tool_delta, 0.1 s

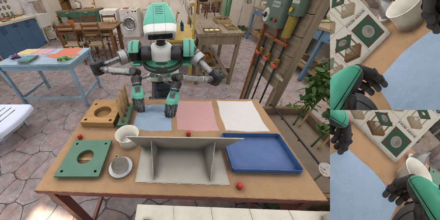R -165 612 785, 2 100 -2, 14 -2 -99, 64, tips 15 7 125, 21 86 125, 4 86 125, -12 87 122, -27 85 110. L 4 638 757, -4 100 -1, 29 2 96, 64, tips 15 -8 125, 21 -86 126, 4 -87 125, -12 -86 122, -28 -89 109. Base. Camera 696, -2 63 77, 100 3 0

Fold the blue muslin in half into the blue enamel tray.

R504477517497500497501t500500499i500501500m500500500r500500500l499503499 L511527501503501502501t500500500i500500500m500500500r500500500l500500500
